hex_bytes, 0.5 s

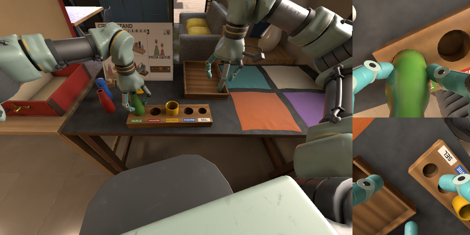R 167 287 423, -1 100 0, -96 0 -28, 74, tips 0 -45 146, 39 22 147, -39 23 146. L -167 384 396, 0 100 0, 99 0 11, 45, tips 0 28 147, 27 -16 146, -28 -16 146. Base. Head -16 50. Camera 476, 0 77 64, 100 0 0

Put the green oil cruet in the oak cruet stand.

8008008008008008007B68008008008008008008008008008097FF80E80080080091980094D84593F73F8576CC73885D800800800800800
